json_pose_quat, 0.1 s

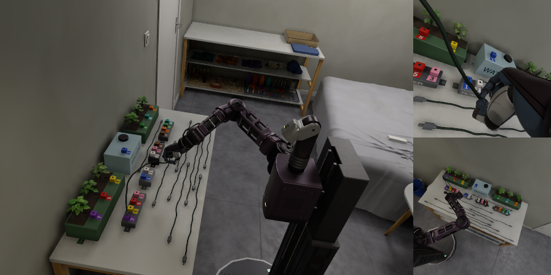R 543 -176 165, 5 13 -99, 92 -40 0, 0, tips 15 30 90, 16 44 92, 5 38 53, -8 36 47, -18 35 42. Base. Camera 372 898 1075, 2 -82 -57, -99 -10 12
{"arm": {"position": [0.543, -0.176, 0.165], "rotation": [0.041, -0.834, -0.547, -0.059], "gripper": 0.000, "thumb": [0.015, 0.030, 0.090], "index": [0.016, 0.044, 0.092], "middle": [0.005, 0.038, 0.053], "ring": [-0.008, 0.036, 0.047], "little": [-0.018, 0.035, 0.042]}, "base": [0.000, 0.000, 0.000]}

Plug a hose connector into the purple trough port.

{"arm": {"position": [0.553, -0.229, 0.140], "rotation": [-0.010, -0.829, -0.559, 0.014], "thumb": [0.017, 0.047, 0.080], "index": [0.019, 0.028, 0.080], "middle": [0.005, 0.037, 0.053], "ring": [-0.008, 0.036, 0.046]}}
